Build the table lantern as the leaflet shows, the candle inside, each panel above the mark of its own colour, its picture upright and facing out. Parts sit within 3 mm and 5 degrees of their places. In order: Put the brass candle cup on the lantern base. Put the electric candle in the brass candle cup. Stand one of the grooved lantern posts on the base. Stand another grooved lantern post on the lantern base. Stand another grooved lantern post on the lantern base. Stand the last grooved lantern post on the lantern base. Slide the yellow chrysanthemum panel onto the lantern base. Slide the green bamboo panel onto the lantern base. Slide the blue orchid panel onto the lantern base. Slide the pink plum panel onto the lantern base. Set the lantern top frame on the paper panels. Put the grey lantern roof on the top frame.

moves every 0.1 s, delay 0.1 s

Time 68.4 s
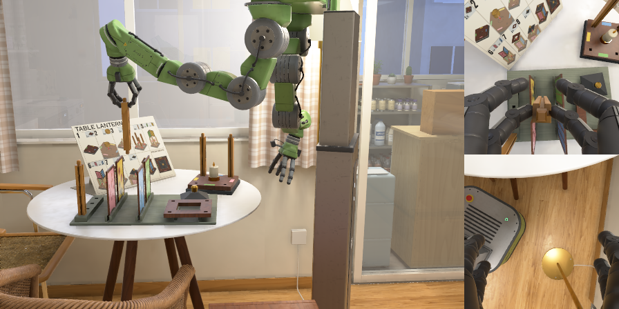C512 R550632754467594492477500597126t518426647i518574647m482574647r482426647e548558687 L407544684502590544600501494031t518523647i518477647m482484647r482517646e470521633

L546503539500503499500e525511514
Re500502499 L545508537500503499500e523516513
L543514536500503499500
L541521534501503499500
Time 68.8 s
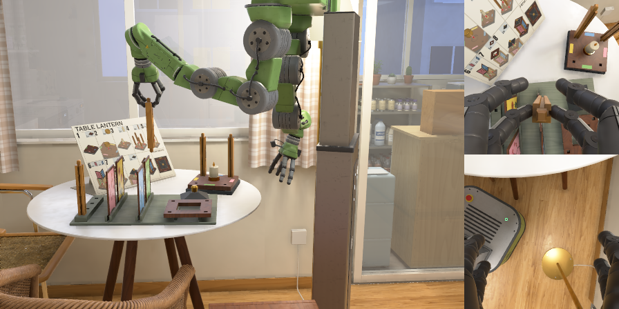C512 R550632754467594493477500597126t518426647i518574647m482574647r482426647e548558687 L426546699504590543599500489031t518523647i518477647m482484647r482517646e481525638

L540529532501503499500
L538533531500503500500
L537535530500503500500
L537535530501503500500
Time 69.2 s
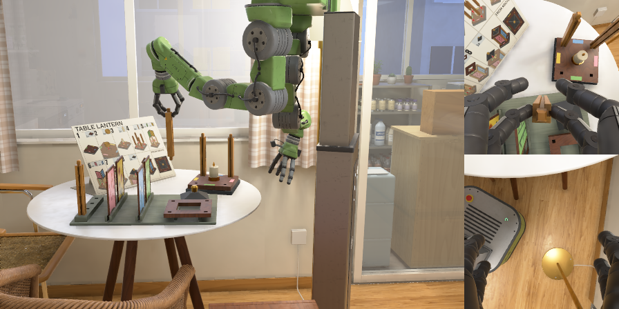C512 R550632754467594492477500597126t518426647i518574647m482574647r482426647e548558687 L441558713506590543599500486031t518523647i518477647m482484647r482517646e490534642

L538535530501503500500
L537534530500502500500
L533532527500502500500
L528530522501502500500
